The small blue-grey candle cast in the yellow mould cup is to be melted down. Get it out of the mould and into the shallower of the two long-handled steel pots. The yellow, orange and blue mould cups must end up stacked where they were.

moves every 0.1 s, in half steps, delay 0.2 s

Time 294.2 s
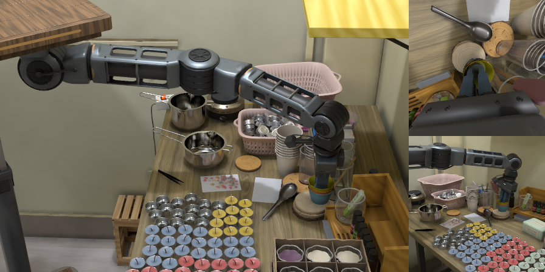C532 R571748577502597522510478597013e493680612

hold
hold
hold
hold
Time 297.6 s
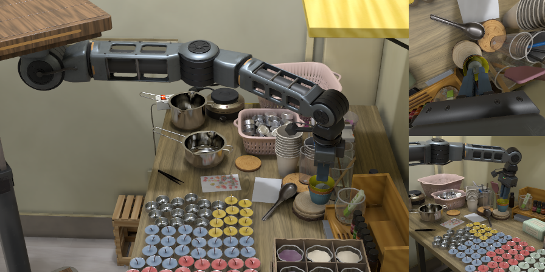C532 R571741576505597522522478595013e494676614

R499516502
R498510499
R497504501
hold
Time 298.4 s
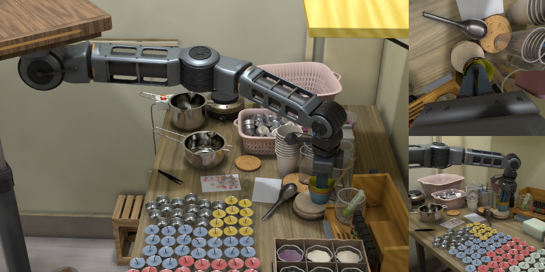C532 R571748576506597522524478594013e494680614

hold
hold
hold
hold
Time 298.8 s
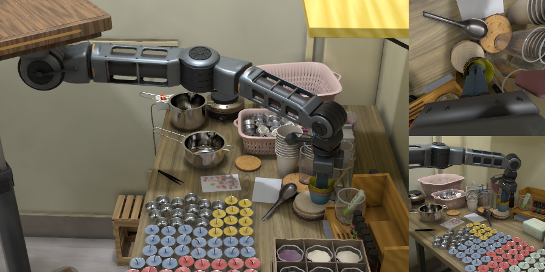C532 R571748576505597522524478594002e493680614

hold
hold
R497490501
R497482501
R499468502
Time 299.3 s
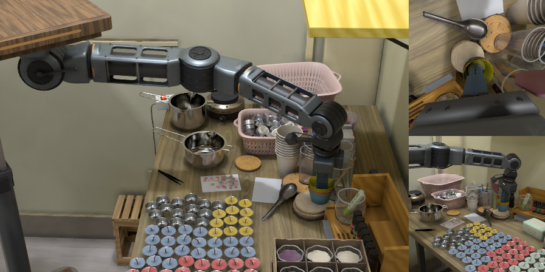C532 R571748576505597522524477594001e493680614

R497456501
R497444501
R497440501
R497452501
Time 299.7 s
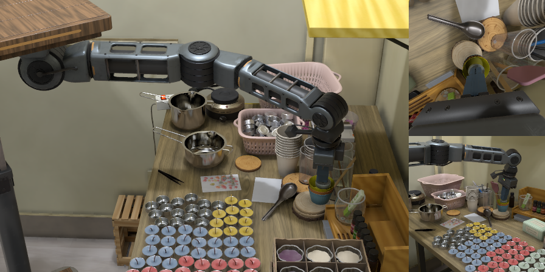C532 R571741576505597522524478594001e494676615

R497468501
R497482501
hold
R498496499
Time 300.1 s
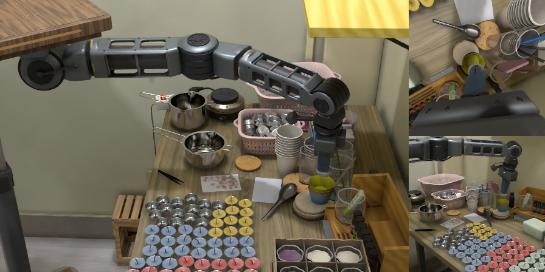C532 R571733577505597522524478594001e493671615

hold
R497496501
R490492505
R478486513
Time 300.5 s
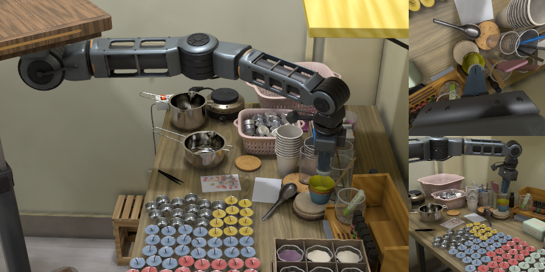C532 R571732576505597522524478594001e493671615

R462480524
R446478535500498500500
R429480548500492500500
R417484560500488500500
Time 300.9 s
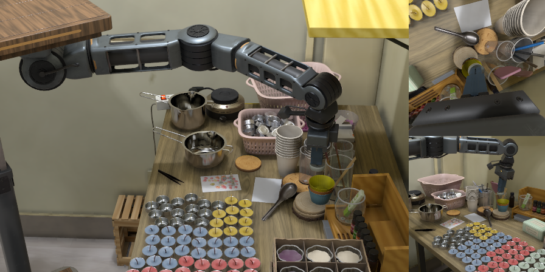C532 R564730581506597522524477594001e493667628

R412492569500486500500
R411500570499486502500
R413504571499486502500
R413504571499486502500
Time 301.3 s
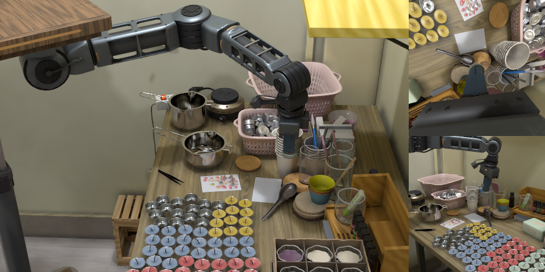C532 R546729594504597522515477596001e488663652

R413504571499486502500
R413504571502486501500e455498587
R413506571502486501500e452504583
R413506571501484503500e446498582
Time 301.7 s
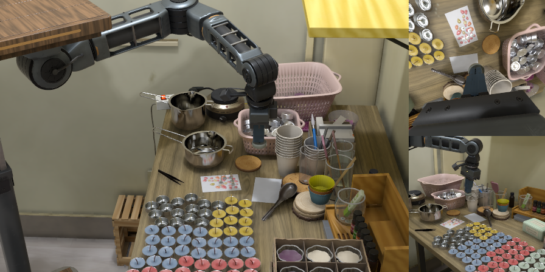C532 R527730609502597522505477597001e478662672

R415506572499484502500e441496579
R416508571499486502500e438502577
R417518569499488502500e436508571
R421532565502492501500
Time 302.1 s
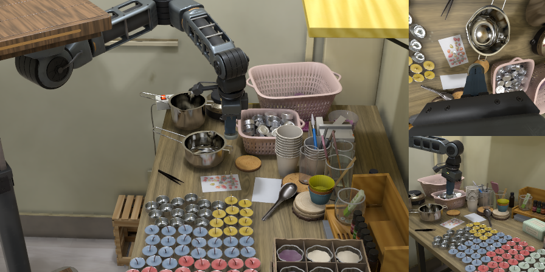C532 R509732625500598522495478597001e466661690

R440554550502496501500
R461572530
R480576514
R492568505
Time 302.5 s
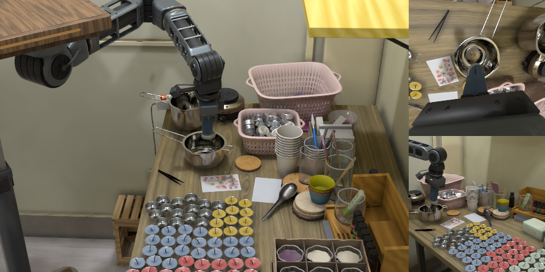C532 R497741635499597523491477597001e456664699

R497556501
R498544499
R499528497
R499516497
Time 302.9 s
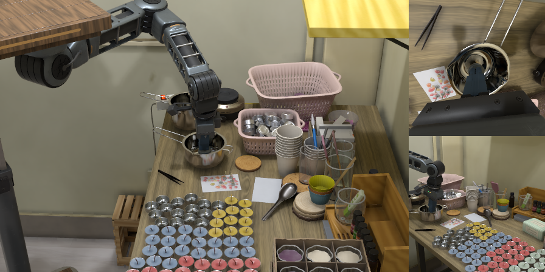C532 R495757636498597523491477597001e456674700

R498506499
hold
hold
hold
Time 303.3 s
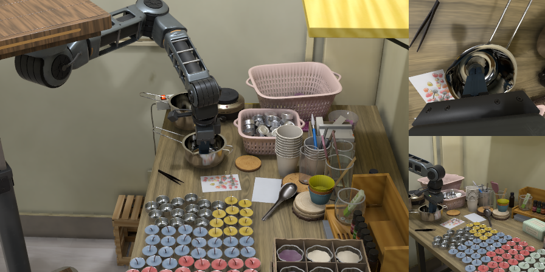C532 R495759636498597523491477597001e456676700

hold
hold
R501498498
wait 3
R499498497
R499504497
R498508499
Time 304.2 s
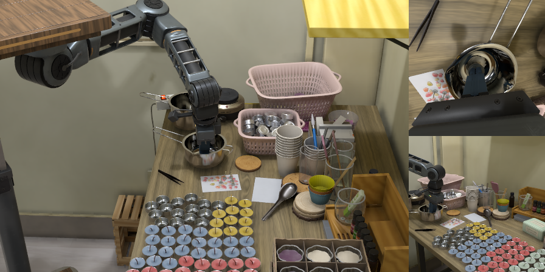C532 R495760636498597523491477597001e457676699

R498508499
R498508499
R498496499
hold
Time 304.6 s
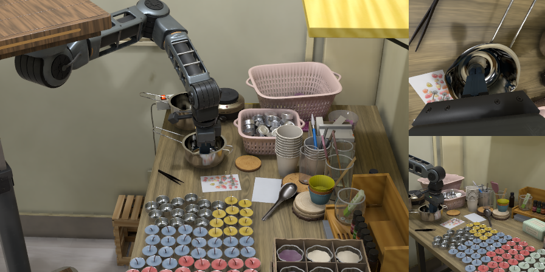C532 R496761636498597523491477597001e457677699

hold
hold
hold
hold
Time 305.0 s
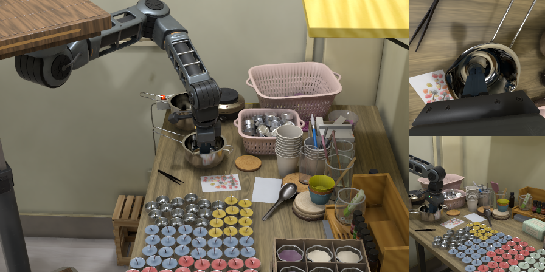C532 R495761636498597523491477597001e457677699

R497496501500500500513
hold
hold
hold
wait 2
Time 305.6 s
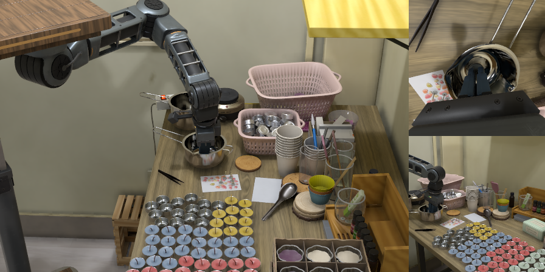C532 R495761636498597522491477597014e457677699

R501494498
R500486500
R498470499500500500531
R498450499
R501432498
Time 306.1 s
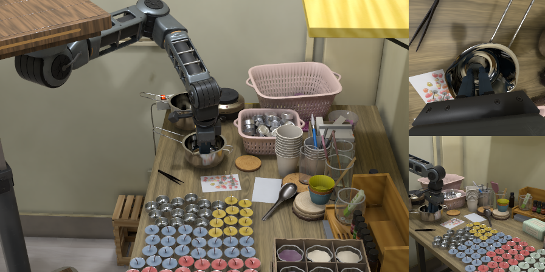C532 R495759636498597523491477597014e457675699

R507418500
R513416501
R518426501
R518444501
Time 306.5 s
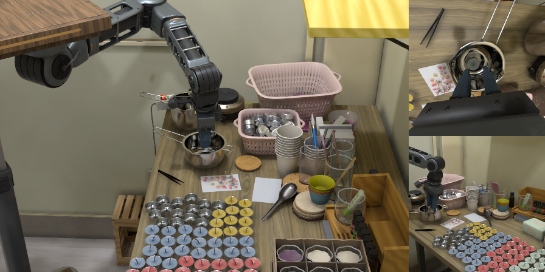C532 R497744636498597522492478597038e455664700

R513462501
R507478500
R503490499
hold
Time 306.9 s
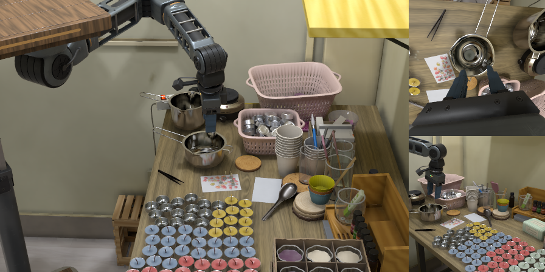C532 R500734637498597522491478597045e455659699

hold
hold
hold
hold
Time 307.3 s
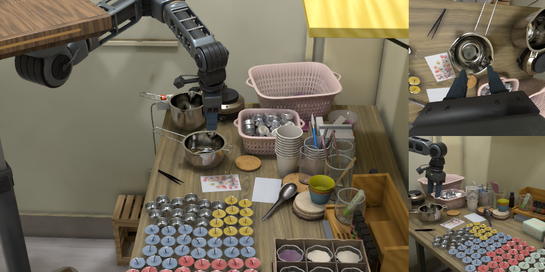C532 R500734637498597522491477597045e455659699

hold
hold
hold
hold
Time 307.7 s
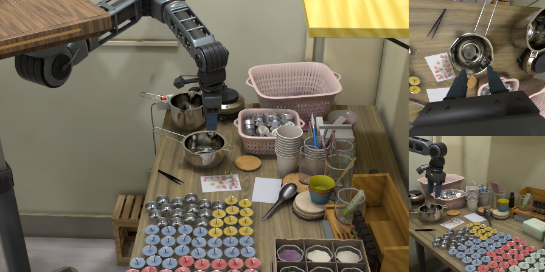C532 R500734637498597522491477597045e455659699

hold
hold
hold
hold
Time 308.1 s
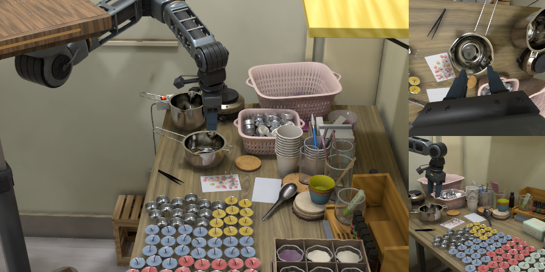C532 R500734637498597522491477597045e455659699

done
